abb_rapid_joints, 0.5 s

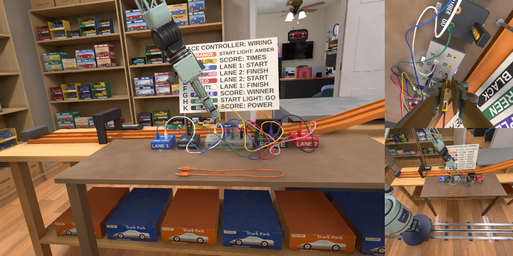R joints -46 46 108 -83 14 112, 698 580 130, 45 13 -88, -25 97 1, 11. Torso joints 200. Base. Camera 758 -314 303, -16 95 -25, 99 15 -7
MoveAbsJ [-46.3,45.6,108.1,-83.3,14.0,111.8], vmax, fine, tool0;
g_MoveTo 11.1;
Set_torso [199.9];
Set_base [0.0,0.0,0.0];

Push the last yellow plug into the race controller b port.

MoveAbsJ [-46.4,48.5,108.5,-98.3,14.3,127.3], vmax, fine, tool0;
g_MoveTo 0.4;
